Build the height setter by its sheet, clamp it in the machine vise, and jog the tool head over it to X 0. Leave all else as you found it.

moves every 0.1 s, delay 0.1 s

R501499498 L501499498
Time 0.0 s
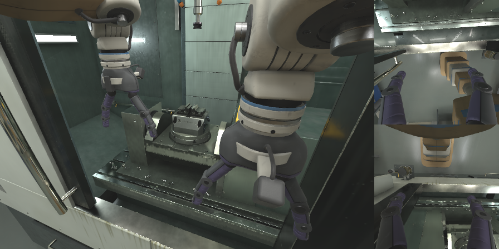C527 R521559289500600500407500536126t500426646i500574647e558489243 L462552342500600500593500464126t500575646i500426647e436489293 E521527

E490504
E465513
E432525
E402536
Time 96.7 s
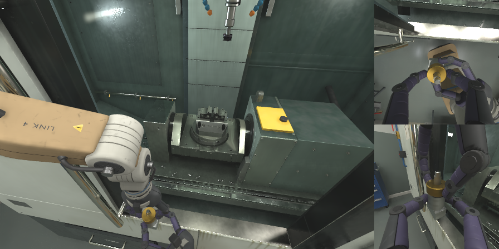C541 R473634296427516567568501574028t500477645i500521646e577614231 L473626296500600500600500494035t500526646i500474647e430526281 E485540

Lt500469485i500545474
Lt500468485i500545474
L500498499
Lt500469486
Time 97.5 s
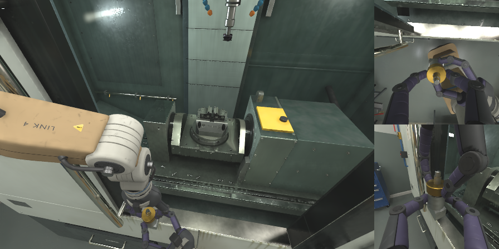C540 R473634296423516561562500578028t500477645i500521646e580614235 L473626296500600500599500486032t500524645i500476646e430525282 E485540

R502499502500480500500 L500499499500524500500
R502499501500485500500 L500499499501519500500
R501498499500492499500 L500498498501510500500
hold
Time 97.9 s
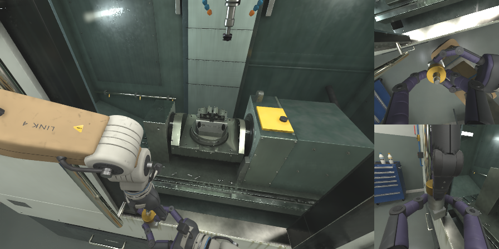C541 R473634296412516545546501589028t500477645i500521645e587613246 L472626296500600500592500461032t500524645i500476646e430524280 E485540

R499498497 L498498497500501500500
hold
hold
hold
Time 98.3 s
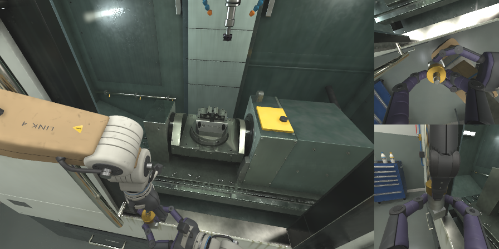C541 R473634296412517545545500589028t500477645i500521645e588613247 L472626296500600500592500461032t500524645i500476646e430524281 E485540

L500498499
L499498499
L499498499
hold
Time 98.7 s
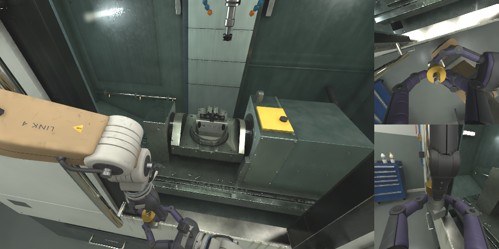C541 R473634296412516545546500589028t500477645i500521645e588613246 L472626296500600500592500461032t500524645i500476646e430524281 E485540

hold
R500498499500494500500 L499498499500504500500
R500498500500490500500 L499498499500506500500
R501498500500491500500 L500498500500505500500
hold
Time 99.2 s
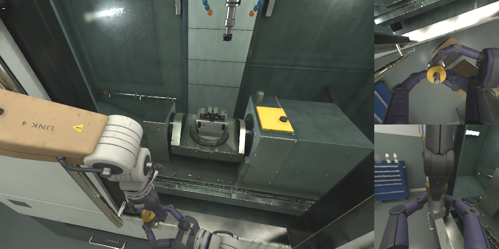C541 R473634296409517538539500592028t500476645i500521645e590613252 L472626296500600500590500457032t500524645i500476646e430524281 E485540

hold
Ri500458476
L499498498501502500500
R499498499500495500500 L499498499501505500500
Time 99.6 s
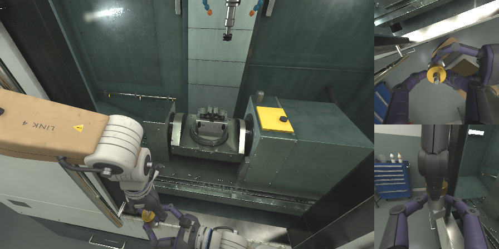C541 R473634296408517537537500593028t500477645i500521645e590612252 L473626296500600500590500457032t500524645i500476646e430524281 E485540

R500498499500492500500 L499498499500508500500
R500499499501493500500 L499498499500507500500
hold
R500498498500498500500i500459478
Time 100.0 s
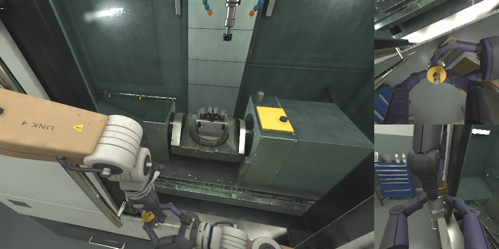C541 R473634296406516531531500595028t500476646i500520644e591612256 L472626296500600500587500451032t500524645i500476646e430523280 E485540

R500498497
hold
Rt500526489i500468486
Rt500509497i500488497
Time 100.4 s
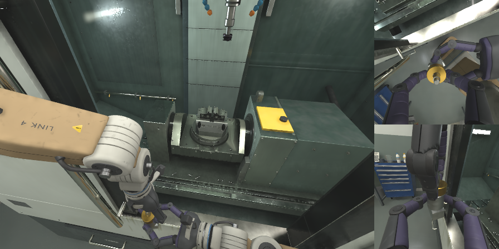C541 R473634296406516531531501595028t500476646i500520644e591612256 L472626296500600500587500451032t500524645i500476646e430523281 E485540

Rt500499500i500501500
Rt500497500i500503501
Rt500496500i500504500
Rt500494500i500507501
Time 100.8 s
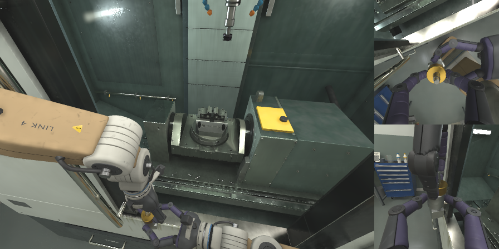C541 R473634296406516530530501595035t500472646i500524645e592611256 L472626296500600500587500450032t500524645i500476646e431523281 E485540

Rt500496500i500508501 L500497499
Rt500498500
Ri500503501 L499497498500504500500
L499497498500521500500
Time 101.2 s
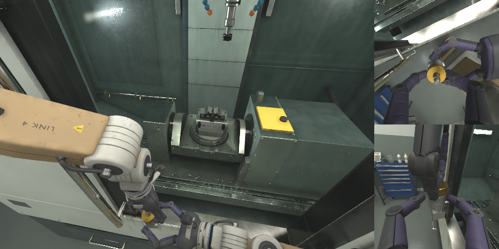C541 R473634296406516530530501595046t500468646i500531646e592611256 L472626296500600500585500448032t500524645i500476646e431523281 E485540

L499497498500541500500
L500497499500552500500
L500497499500550500500
L499497499500532500500
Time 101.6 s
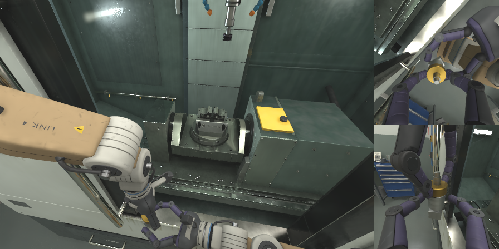C541 R473634296406516530530501595046t500468646i500531647e592611257 L472626296500600500539500408032t500524645i500476646e433520280 E485540

L499497498500514500500
hold
hold
hold
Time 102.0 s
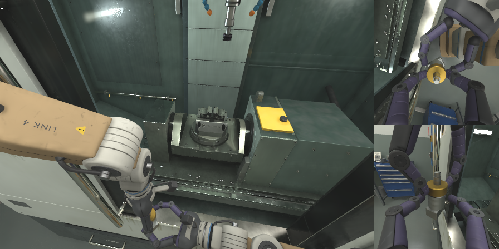C541 R473634296406516530530501595046t500468646i500531647e592611257 L472626296500600500527500404032t500524645i500476646e434519279 E485540

hold
R499499499
R499500499 L499496498
hold
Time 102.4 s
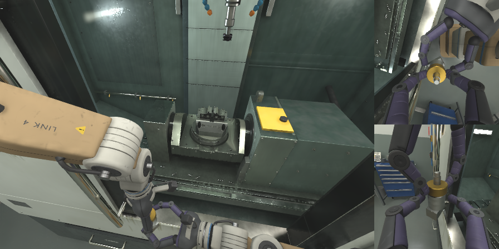C541 R473634296406516530530501595046t500468646i500531647e592611257 L472626296500600500527500404032t500524645i500476646e434519279 E485540

hold
hold
Rt500505500i500494500
hold
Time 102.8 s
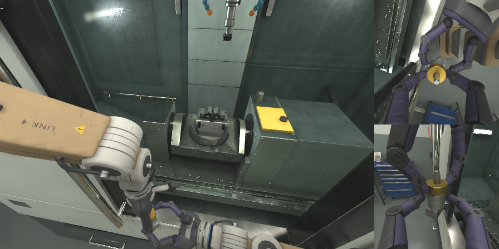C541 R473634296406516530530501595045t500469646i500530647e592611257 L472626296500600500527500404032t500524645i500476646e434519279 E485540

Rt500505500
Rt500505500i500494500
Rt500505500i500494500
Rt500502500i500494500
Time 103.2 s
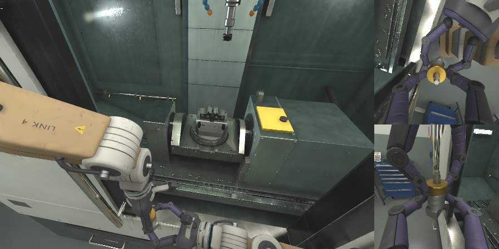C541 R473634296406516530530501595032t500475646i500524647e592611257 L472626296500600500527500404032t500524645i500476646e434519279 E485540

Rt500506498i500491497
Rt500519493i500473489
Rt500530486i500459477
Rt500533484i500456473
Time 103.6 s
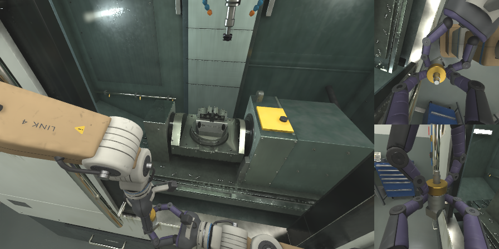C541 R473634296406516530530501595029t500476646i500522647e592611257 L472626296500600500527500404032t500524645i500476646e434519279 E485540

Rt500533484i500455473
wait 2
Lt500484494i500526490
Lt500501500i500501500
Lt500502500i500498500
Lt500504500i500496500
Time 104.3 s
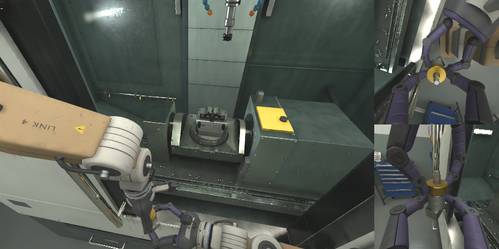C541 R473634296406516530530500595028t500477645i500522646e591611257 L472626296500600500527500404035t500526645i500474647e434519279 E485540

Lt500507500i500492500
Lt500509501i500492500
Lt500506501i500494500
Li500498500
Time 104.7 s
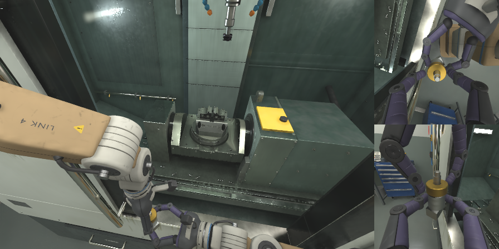C541 R473635296406517530530501595028t500477645i500522646e591611257 L472625296500600500527500404050t500534646i500467647e434519279 E485540

L500492498
L500480498e499484494
L498469498
L497463497
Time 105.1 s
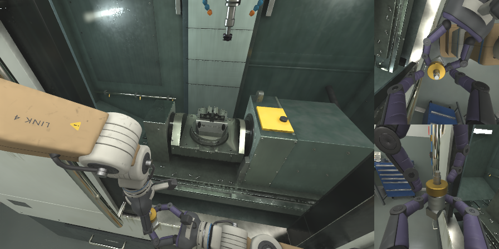C541 R473634296406516530530501595028t500477645i500522646e591611256 L472619296500600500527500404052t500535646i500466647e433513277 E485540

R505496502500502500500 L492464492
R514492510500505500500 L484469486500500500500
R525488518500509500500e517494498 L478477480
R533484525501513500500e522491496 L473483476
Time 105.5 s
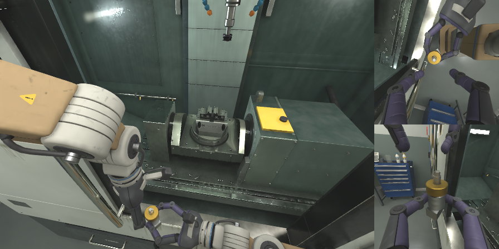C541 R479632300408516536536501593028t500477645i500522646e595610256 L467606291500600501527501404052t500535646i500466647e425503271 E485540

R538481528501515500500 L471487474
R541480530500515500500 L470488473
R541481530500515500500 L474490476
R540481530500515500500 L479492481
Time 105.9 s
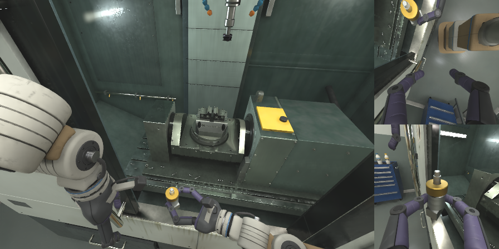C541 R494626311416517551552500585028t500477645i500522646e605605253 L457602283500600501527501404052t500535646i500466647e413498265 E485540

R540481531500516500500 L486495488
R540481531501516500500
R541481531501516500500
R540482530500515500500 L500499498
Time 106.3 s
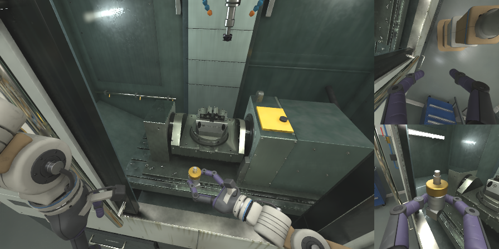C541 R513619327431517570571500570028t500477645i500522646e611601251 L452601279500600500527500404052t500535646i500466647e410497263 E485540

R540482530500515500500
R539481530501516500500
R540481531501516500500e506494506
R539481530500515500500e506494508
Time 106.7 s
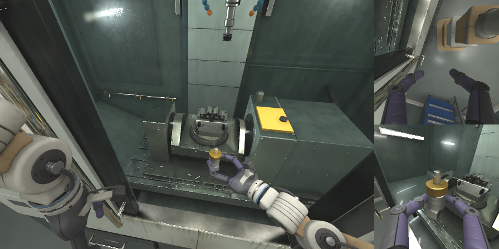C541 R528613338445517582583500556028t500477645i500522646e615598252 L452601279500600500527500404052t500535646i500466647e410497263 E485540

R539481531500515500500e504495509
R538481530501516500500e502497509
R540480531501516500500e501497511
R539481530500516500500e501497512
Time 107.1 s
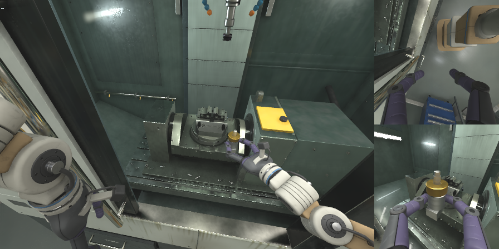C541 R544606352464517592593500537028t500477645i500522646e617596255 L452601279500600500527500404052t500535646i500466647e409497263 E485540

R540481531500516500500
R539481531500516499500
R537484531500517499500
R534488532500518500500
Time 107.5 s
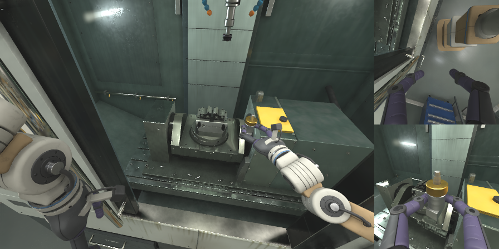C541 R564599367488518598599500512028t500477645i500522646e615596261 L452601279500600500527500404052t500535646i500466647e409497263 E485540

R529493531501519500500
R524498530501520500500
R519502528500519499500e456518528
R518502529500520499500e455512533
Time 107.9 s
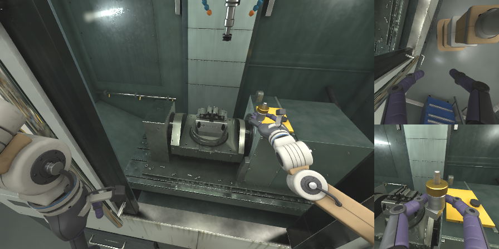C541 R576599380514517597599500486028t500477645i500522646e601603270 L452601279500600500527500404052t500535646i500466647e409497263 E485540

R519502529500520500500
R518502529500519500500
R519502529500520500500
R518501529500520499500
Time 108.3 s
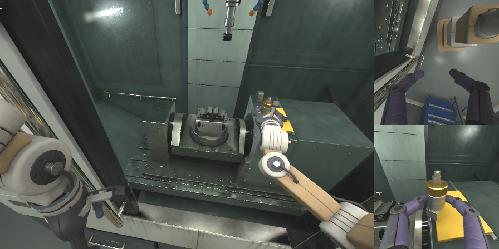C541 R584601391537517591593501463028t500477645i500522646e584604283 L452601278500600500527500404052t500535646i500466647e410497262 E485540

R517502528500519499500
R514503525500516499500
R511504518500512500500
R506504511500508500500
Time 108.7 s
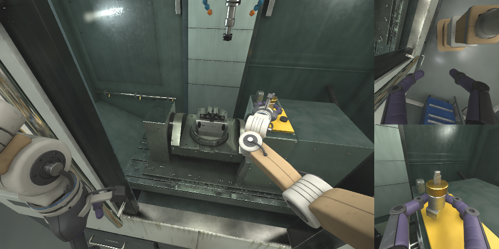C541 R593604403560517578579500439028t500477645i500522646e569596297 L452601278500600500527500404052t500535646i500466647e410497262 E485540

R502504504500504500500
R499504501
R498503499
hold
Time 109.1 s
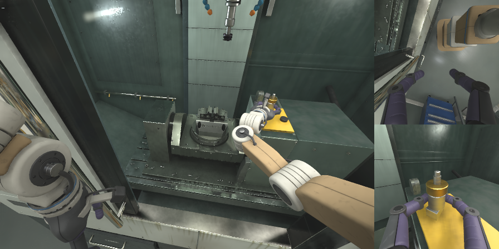C541 R594607405563517576577500436028t500477645i500522646e565593299 L452601278500600500527500404052t500535646i500466647e410497262 E485540

hold
hold
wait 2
R499497497 L499500498
L499501498
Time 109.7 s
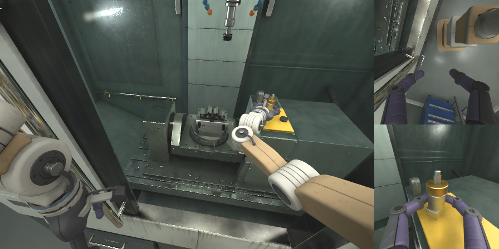C541 R594607405563517576577500436028t500478645i500522646e565593299 L452601278500600500527500404052t500535646i500466647e410497262 E485540

hold
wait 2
R499498498t500517494i500474490
Rt500501500i500499500
Rt500498500i500502500
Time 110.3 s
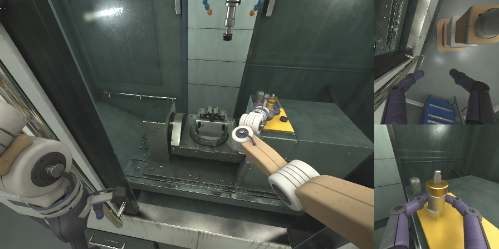C541 R594607405563517576577500436029t500477646i500523647e565593300 L452601278500600500527500404052t500535646i500466647e410498263 E485540

Rt500496500i500503500 L499499499
Rt500492500i500508500
Rt500491500i500508499
Rt500495500
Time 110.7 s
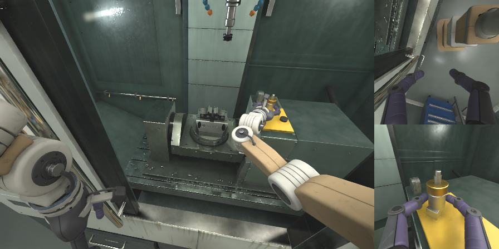C541 R594607406563517576577500436043t500469646i500529647e565593300 L452601278500600500527500404052t500535646i500466647e410498263 E485540

Ri500502500
R496495491
R489492481499499500500
R490491476495497502500e514513487
